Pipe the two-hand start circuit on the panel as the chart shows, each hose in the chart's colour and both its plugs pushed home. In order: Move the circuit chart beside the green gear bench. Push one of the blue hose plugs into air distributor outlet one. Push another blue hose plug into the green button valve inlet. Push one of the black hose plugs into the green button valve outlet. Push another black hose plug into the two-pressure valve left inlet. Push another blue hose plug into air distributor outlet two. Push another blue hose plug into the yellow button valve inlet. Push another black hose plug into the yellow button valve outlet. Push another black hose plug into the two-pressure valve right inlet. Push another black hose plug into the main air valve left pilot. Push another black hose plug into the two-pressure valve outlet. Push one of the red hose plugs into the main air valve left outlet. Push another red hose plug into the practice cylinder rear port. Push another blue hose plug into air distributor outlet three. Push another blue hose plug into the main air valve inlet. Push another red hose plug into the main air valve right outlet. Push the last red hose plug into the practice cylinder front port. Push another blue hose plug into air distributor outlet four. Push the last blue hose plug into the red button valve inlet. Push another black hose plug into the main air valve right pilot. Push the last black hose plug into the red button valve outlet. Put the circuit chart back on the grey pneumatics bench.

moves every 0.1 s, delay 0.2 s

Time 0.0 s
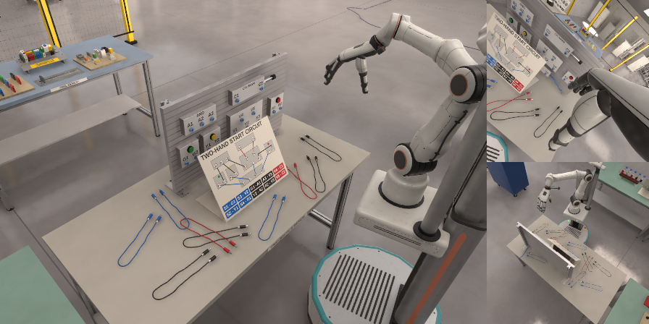C539 R611668589501600501414500552136t521485675i530648677m506649678r482650673l460647646e664611476

hold
R496503509498500500500t500506501i500494501m500494500r500494500l500496502
R490509523494500499500t500511501i500489501m500488500r500488500l500492504
R487516533495503500500t500511501i500488501m500488500r500488500
R488519536501507503500t500512500i500489500m500488500r500488500
R491519530506509505500t500512500i500489500m500488500r500488500l501497502
R493518526508510506500t500512500i500489500m500488500r500488500l501496502
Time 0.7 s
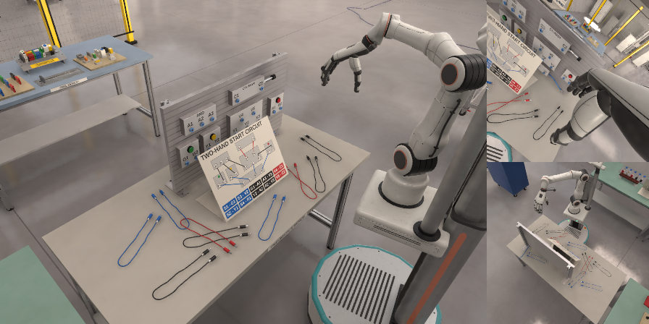C539 R606674602500600495417503555116t521498677i530634678m506636678r482636673l460639650e661608490

R495515521508510506500t500513500i500489500m500488500r500488500
R496512518508509505500t500512500i500489500m500488500r500488500l500494503
R497508512506506504500t500510500i500489500m500488500r500488500l500493503
R499503504504503502500t500510500i500489500m500488500r500488500l500491503
Rt500509500i500488500m500488500r500488500l500489502
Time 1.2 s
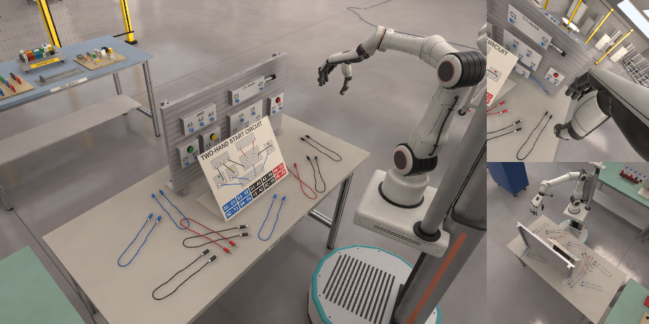C539 R603682613491599506427489567078t521517677i530616678m506616678r482616673l461631653e661607491

Rt500509500i500488500m500488500r500488500l500488501
R500499500t500509500i500487500m500488500r500488500l500489500
Rt500509500i500494500m500495500r500495500l500490499
Rt500509500i500495500m500496500r500496500l500490500
Rt500503499i500496499m500498499l500488500
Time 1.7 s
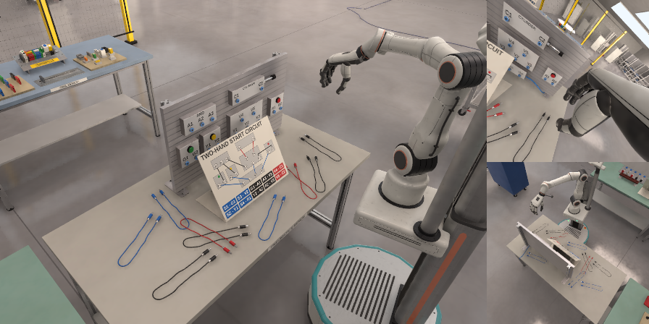C539 R603682614491599508427488567046t521531677i530598678m506598678r482598673l461613655e661608490

Rt500499500i500498500m500499500r500499500l500495500
Rt500502500m500499500l500497500
Rt500508499i500496499m500498500l500496500 B501504500
Rt500501500i500500499m500499500l500497500 B502512500
Rt500503500i500499500m500499500l500497500 B504520500
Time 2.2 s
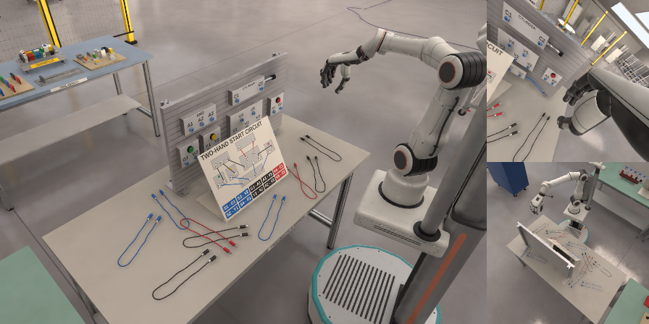C539 R603682614491599508427488567038t521537676i530595678m506596678r482597673l461603655e661608490

Rt500498501i500503501m500501500 B506528500
B507535500
B509542500
B510547500
B511552500
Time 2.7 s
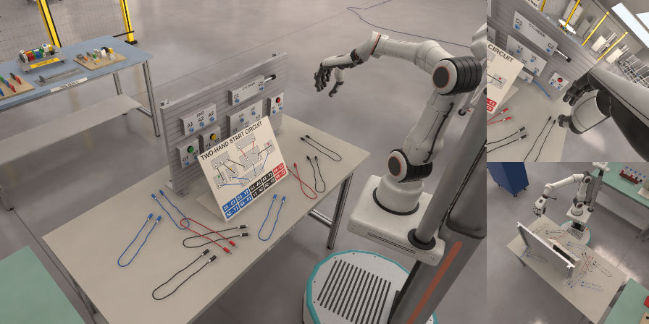C539 R593682603491599508427488567038t521537677i530596678m506596678r482597673l461600655e653608481

B512558500
B513562500
B513566500
B513567500
B514570499
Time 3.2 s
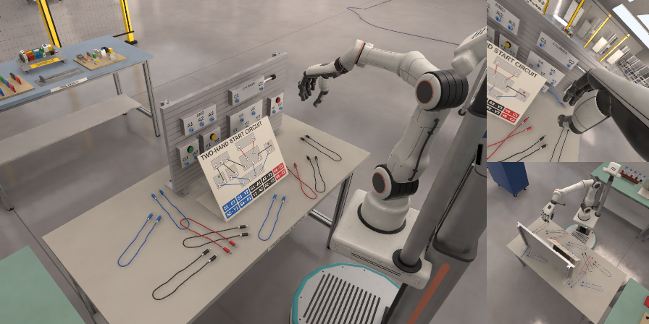C539 R569682577491599508427488567038t521537677i530596678m506596678r482597673l461600655e628608454

B515570499
B515570500
B514568500
B513567500
B513563500
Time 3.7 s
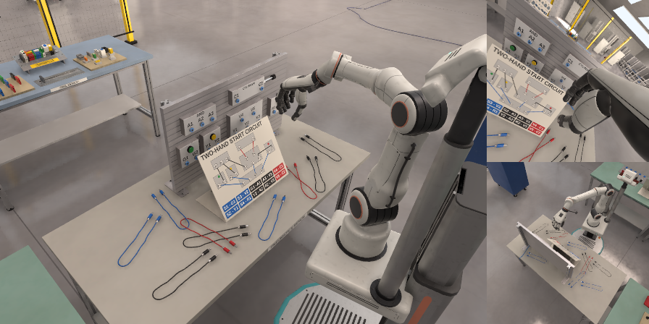C539 R543682549491599509427488568038t521537677i530596678m506596678r482597673l461600655e602608425

B512558500
B511554500
B510549500
B509543500
B507535500
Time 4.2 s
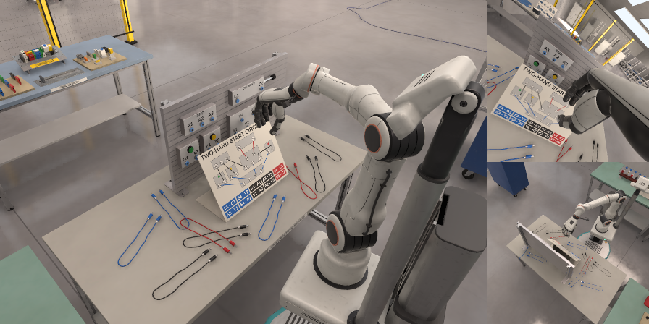C539 R524682527491599509427488568038t521537677i530596678m506596678r482597673l461600655e584608405

B506529500
B504521500
B503514500
hold
hold
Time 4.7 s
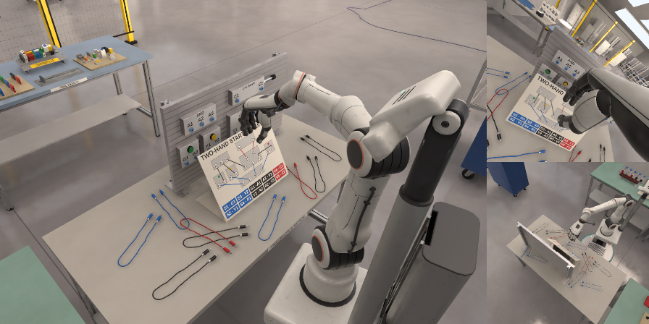C539 R512681514491599509427488568038t521537677i530596678m506596678r482597673l461600655e571608391

hold
hold
hold
R495505512
R491511526
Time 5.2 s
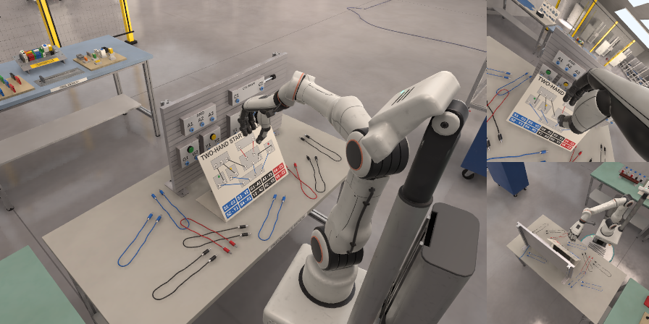C539 R512682514491599509427488568038t521537677i530596678m506596678r482597673l461600655e570608391

R486517537499500500500
R485519541
R485520542
R485519540
R484515534
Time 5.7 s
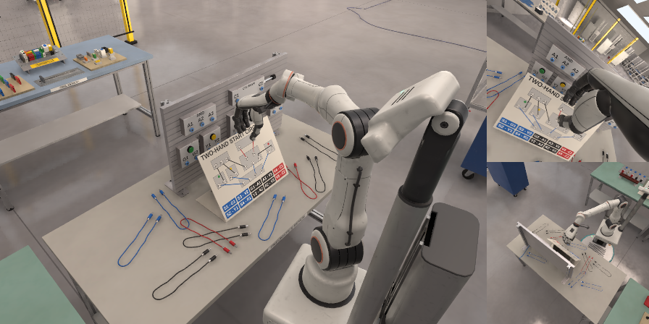C539 R506689531492599507427489568038t521537677i530596678m506596678r482597673l461600655e566607407

R484510527
R485506521502500501500
R487505517
R493502510
hold
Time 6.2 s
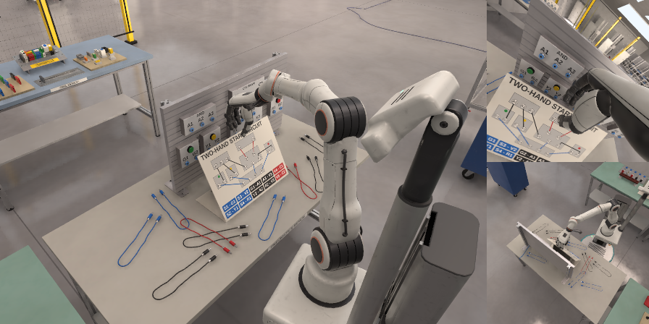C539 R497696547491599507427489567038t521537677i530596678m506596678r482597673l461600655e560611426

R500498499
hold
hold
R500499499501500500500
hold
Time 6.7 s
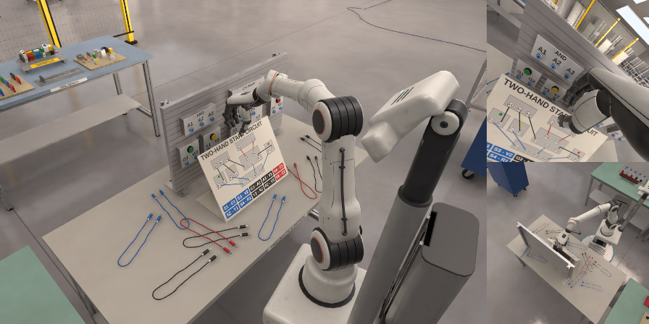C539 R496697549491599508427488567038t521537677i530596678m506596678r482597673l461600655e559612429

hold
R501499499
hold
R501498498
R502498498
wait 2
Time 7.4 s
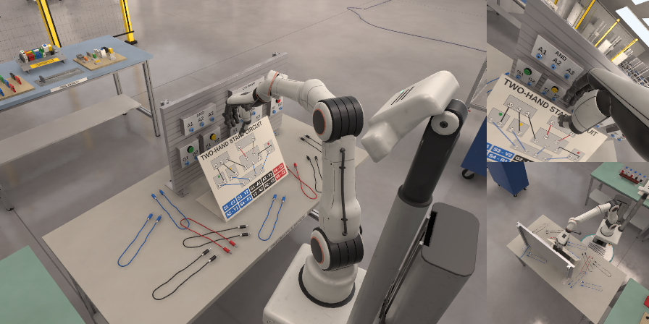C539 R496696548491599509427487567038t521537677i530596678m506596678r482597673l461600655e559612428

R500499499
hold
R499501500t500506500i500494500m500495500r500495500l500495500
R498503501
R497507502r500495500l500495500
R495511504t500503499m500499500r500497500
R494518505499500499500t500506498i500496499m500499500
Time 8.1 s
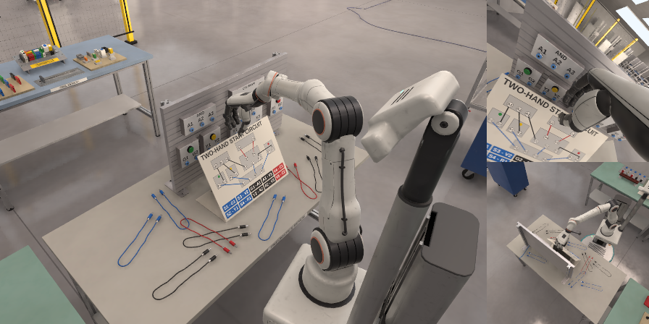C539 R496698549491599508427488567028t522542677i530591678m506592678r482593673l461596655e559612429

R493523506497500498500t500499500i501500500m500499500
R495524504496500496500t500498501i500501500
R500521500494500493500m500499500
R503515497494500493500
R503510496495500494500
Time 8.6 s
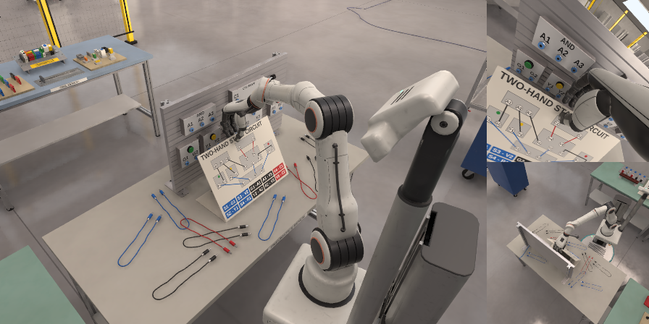C539 R493710551498600501426497568026t521543677i530590678m506591678r482591673l461594655e555616438

R503506496497500496500
R502504497498500497500
R502502498499500498500
hold
hold
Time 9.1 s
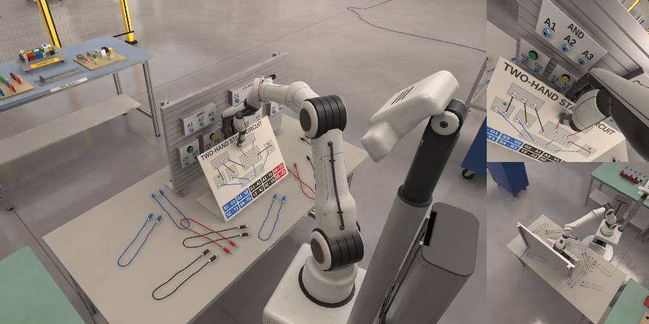C539 R495714550505600495427507568026t521543677i530590678m506590678r482591673l461594655e553618441

hold
Rt500506500i500495500m500496500r500495500l500494500
hold
Rt500506500i500495500m500495500r500495500l500494500
Rt500505500i500495500m500495500r500495500l501494500
Rt500505500i500495500r500495500l501494500
Rt500505500i500494500m500495500r500495500l500494500
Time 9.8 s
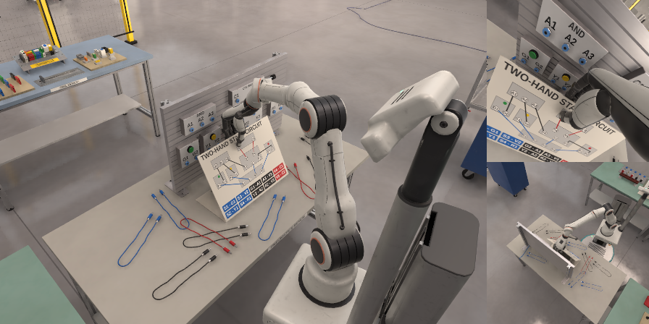C539 R495714550505600495427507568015t522549677i530585678m506585678r482585673l460588655e553618441

Rt500500499i500494500m500495500r500495500l500499500
Ri500494500m500495500r500495500
Rt500500499i500494500m500495500r500495500
Rm500495500r500496500
Rt500505499i500497499m500500499r500495500l500498499
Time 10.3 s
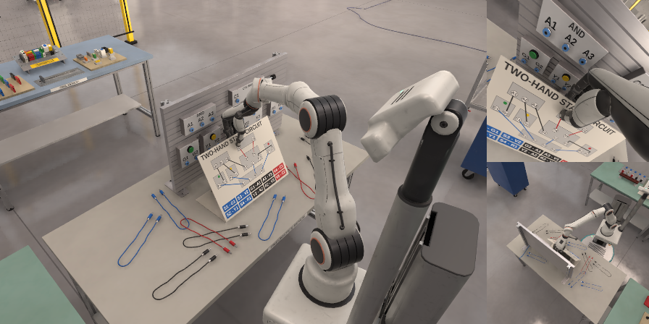C539 R495714550505600495426507567005t522550676i530576679m506578678r482577673l461584656e553618441

Rt501515495i499493496m500499498
Rt502524492i499489495m500498498r500496498
Rt503525491i499489495m500496498r501495498
Rr501494497
Rl501498500
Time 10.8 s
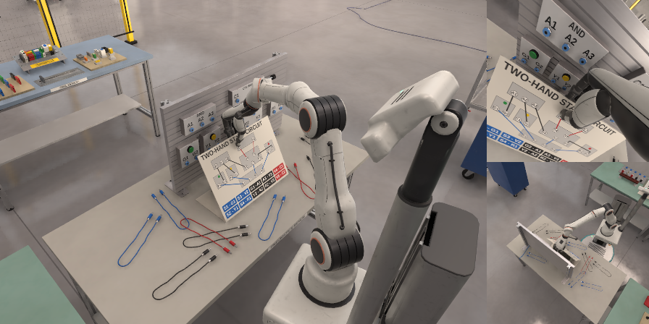C539 R495714550506600495427508567001t521552676i529573677m506575676r482574674l461583655e553618441

Rt502523492
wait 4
R499498499
hold
hold
hold
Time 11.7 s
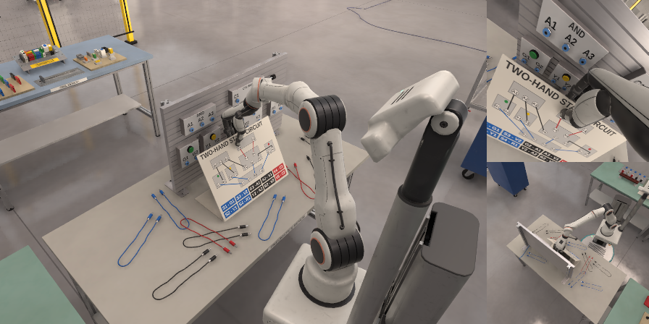C539 R495714550506600494426508567000t522553676i530574677m506575676r482574673l461582655e553618441

R503497497
R506495494
R509491491
R513488487
R519482482
R523478477
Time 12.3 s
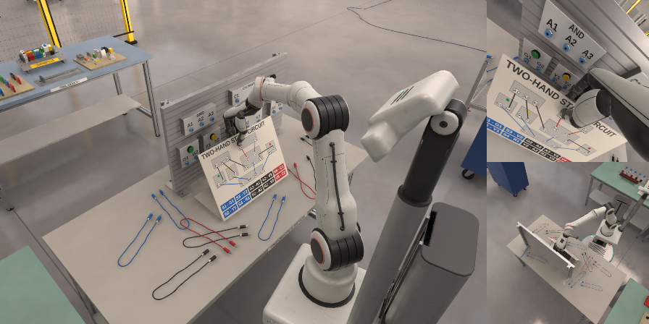C539 R497712547505600495426507567000t522554676i530574677m506575676r482574673l461581655e554617439

R526474472i499488496m500496499
R526472468
R519473466499499499500
R511476466499498499500t502522492i499487495m501496499
R505481471
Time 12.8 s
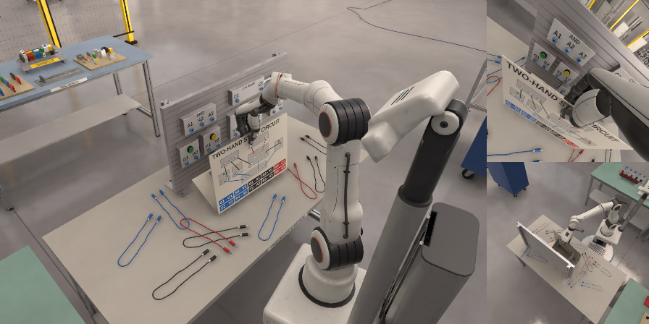C539 R510699532504600496427506568000t522555676i529574678m505573676r482571672l462581655e563609418

R502485477
R500490484498499499500
R500492489
R500494493499499500500
R501495495
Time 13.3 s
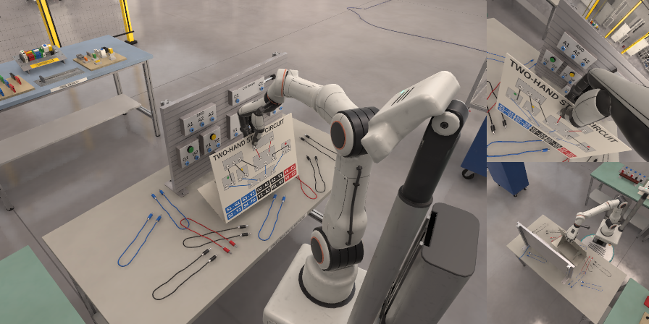C539 R512692521505600495425507566000t522555676i529574678m506573677r482571672l462581655e566607408

hold
hold
Rt501522492i499486494m500495497
R500499499
hold
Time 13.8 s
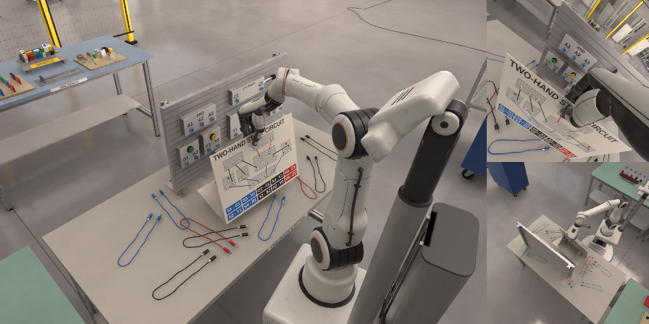C539 R512691520505600495425507566000t522555676i529574678m506573677r482571672l462581655e566607407

R499499496
R497498492500499499500
R494498487500498499500
R491499482500497500500
R488499474500496500500
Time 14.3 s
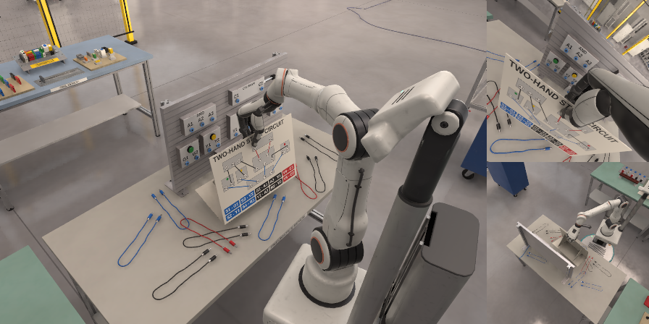C539 R511691517506600495424508565000t522555676i530574678m506573676r482571672l462581655e567607405

R484498467500496500500
R481498461500495500500
R479499457499494499500t500522492i499486495r500499500
R477499457498493499500
R475499457498492500500
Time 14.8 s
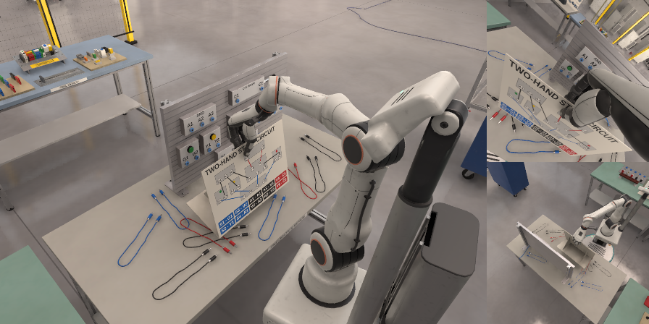C539 R503691501507600496419508559000t522555676i530574678m506573676r482571672l462581655e570607396

R474500459499492500500
R472500461499491499500
R469499463498490499500r501497499
R467499464497489499500
R466500465497489499500
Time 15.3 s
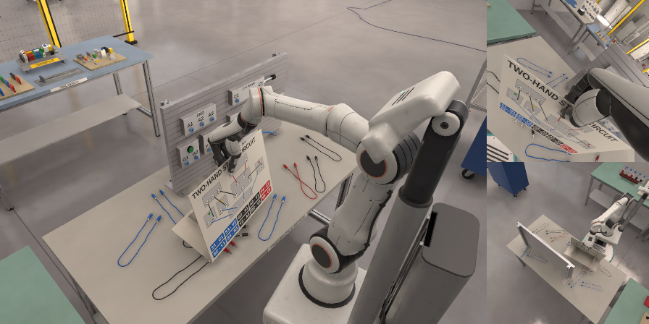C539 R486692476510599496411511544000t522555676i530574678m506573676r482571672l462581655e577608390

R464501466498489499500
R463501468498489499500
R463500469498489499500
R463500470498488499500
R462500470498488499500
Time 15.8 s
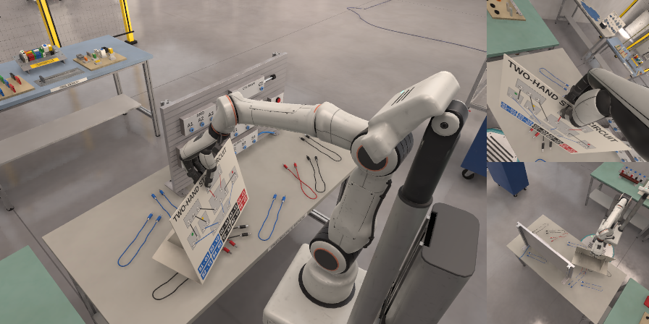C539 R467692458515599496404516524000t522554676i530574678m506573676r483571673l462581655e573607397

R461501470498488499500
R461501470499488499500
R461501471499488499500
R461501472498488499500
R460501472498488500500
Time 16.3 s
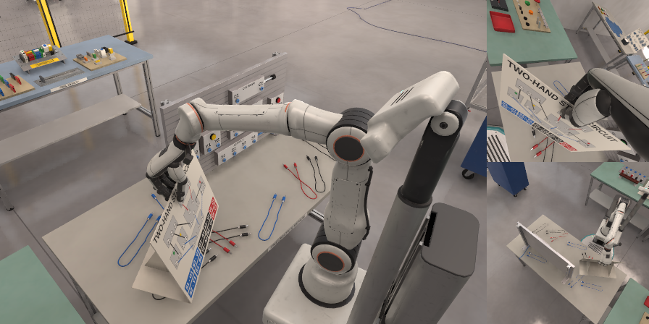C539 R446693442520598499402520501000t522554676i530574678m506573676r483571673l462581655e559608405

R460501472499487499500
R460501472499487499500
R460502472499487499500
R460502471499487499500
R461502472500487499500
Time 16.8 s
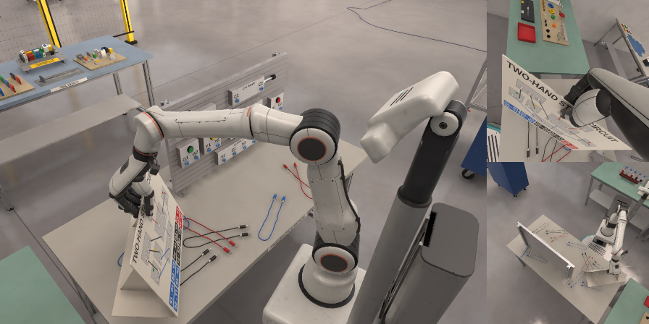C539 R424695426524597503406524478000t522554676i530574678m506573676r483571672l462581655e538612409

R462502472500487499500
R461502471500487499500
R462503471500487499500
R463503470499486499500
R468503474500488499500
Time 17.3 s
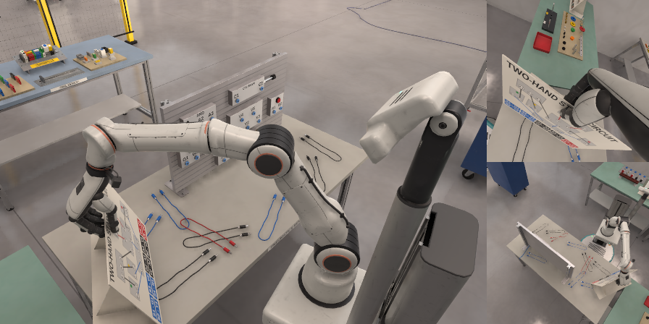C539 R403697410527596510415528455000t522554676i530573678m506573676r483571673l462581655e514625409

R473503477500489499500
R477503480500490499500
R482502484500493500500
R487502488500495500500
R490501490500495500500
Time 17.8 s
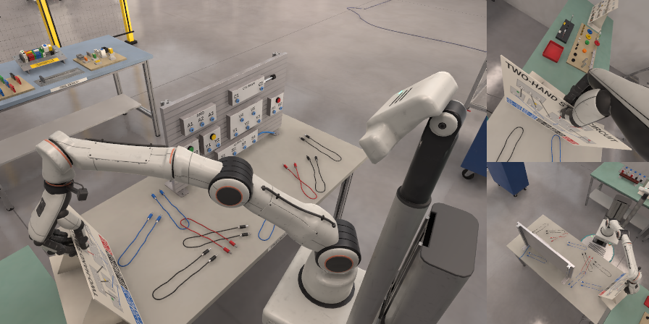C539 R388699398527595516427531439000t522554676i530573678m506573676r483571673l462581655e494647406

R493501493e474553498
R499501496500499499500e484539499
Re494516500
hold
hold
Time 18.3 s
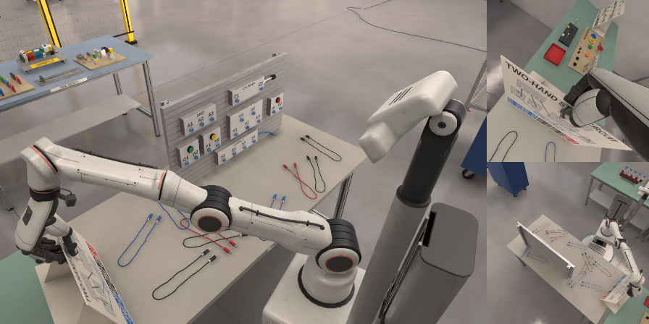C539 R384700395526595517430531436000t522554676i530573678m506573676r483571672l462581655e484666405

Rt500523491r500499500
hold
hold
R503499497500499500500e506490498
R504501493500498500500e510480496
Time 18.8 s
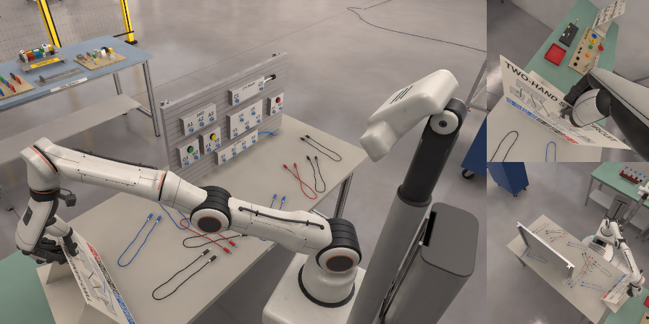C539 R384700395526595517430531436000t522554676i530573678m506573676r482571673l462581655e484666405

R506503487501496500500e510479493
R506504482501494500500e509485491
R507509476500493500500e507486489
R507514475500493500500i499487495m500495497r500497499
R506518482501495500500
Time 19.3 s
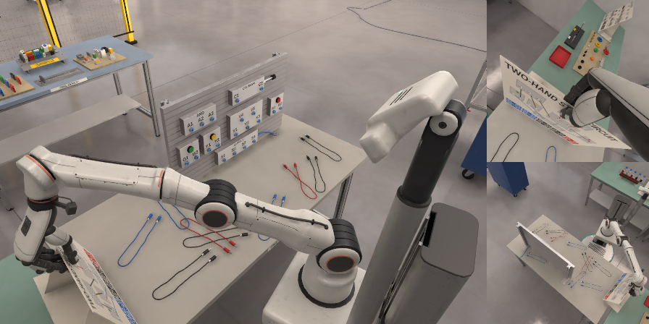C539 R386704387526595520436532430000t522554676i530573678m506573676r482571673l462581655e488656401

R504518492
R502514498
R502512501499500500500
R501509502
R501505502
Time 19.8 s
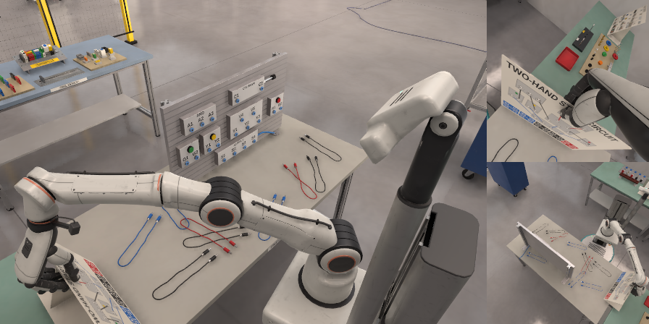C539 R387712382525594522439533428000t522555676i530574678m506573676r482571673l462581655e491652398

hold
R502499501
hold
hold
Rt499517494i499489496m500496498
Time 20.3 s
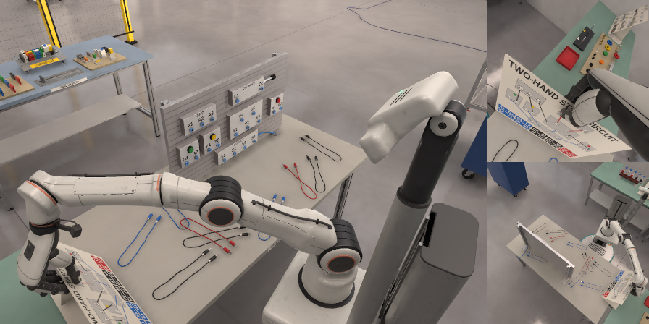C539 R387714382525594522439533428000t522555676i530574679m506573676r482571673l462581655e491651399

Rt500506498i500496498m500499499r500499500
Rt500499500i500501500m500501500r500501500l500501500
R501499500t500499500i500501500m500501500r500501500l500502500
Rt500498500i500502500m500502500r500502500l500503500
Rt500498500i500502500m500502500r500503500l500503500
R502499501t500494500i500510501m500507500r500509501l500506500
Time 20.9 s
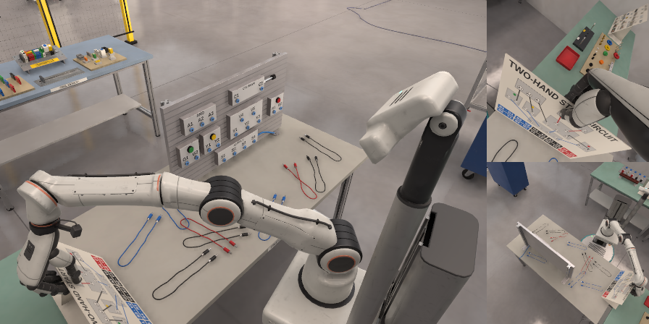C539 R387714382525594522439533428002t522553676i530576679m505575676r482572674l462583655e491652399

Rt500489500i500515500m500513501r501511499l500510500
Ri500517500m500513501r500518500l500509500
Rt499495500i500507498m500509501r500512499
Ri500501499
hold
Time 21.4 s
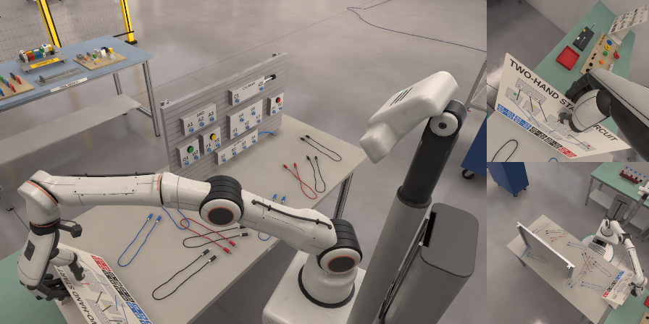C539 R387714382525594522439533428028t522542676i530594679m505589677r482591673l462594655e491651399

R502497500500500501500i500499500m500501500
R500492498498502504500
R498485497495503507500
R499476498493504510500
R500469499492505511500
